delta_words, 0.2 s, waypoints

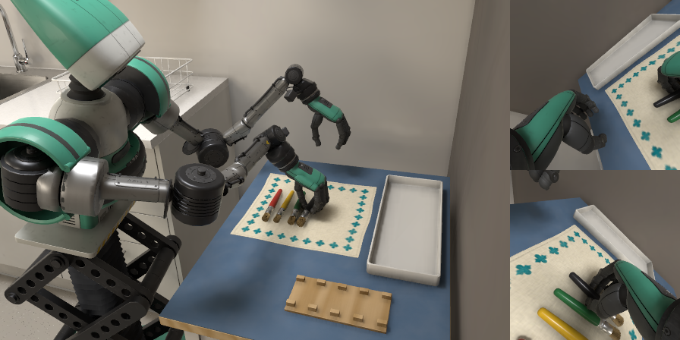R 110 689 1036, 0 100 1, 97 0 -23, 14, tips 16 29 124, 21 60 125, 4 57 125, -12 54 122, -28 55 109. L 177 594 1207, -1 100 0, -93 -1 36, 44, tips 15 -18 124, 21 -76 125, 4 -76 125, -12 -77 122, -28 -79 109. Base. Camera 705, -3 49 87, 100 6 0

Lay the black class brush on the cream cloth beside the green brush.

R right 1 up 3 near 1 tipaway 0 open 1t500499500i500501500m500501500r500501500l500501500 L right 0 open 1t500501500i500500500m500500500r500500500l500500500 B500500500
